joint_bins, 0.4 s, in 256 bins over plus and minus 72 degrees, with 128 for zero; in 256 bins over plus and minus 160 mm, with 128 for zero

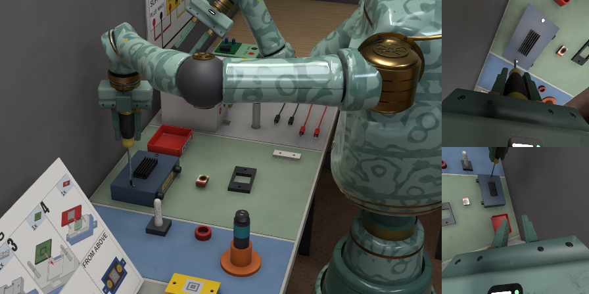R joints 43 -7 -4 113 144 148 49, 534 -90 280, 49 48 -72, 84 -6 54, 28. L joints 96 22 -97 66 123 -101 1, 585 162 174, 1 2 -100, -96 -28 -2, 32. Torso joints 361. Base. Camera 55 1294 900, 23 -82 -52, -96 -27 1

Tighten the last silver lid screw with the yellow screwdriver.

128 128 128 128 128 128 128 65 126 130 133 132 125 125 103 0 128 128 128 128
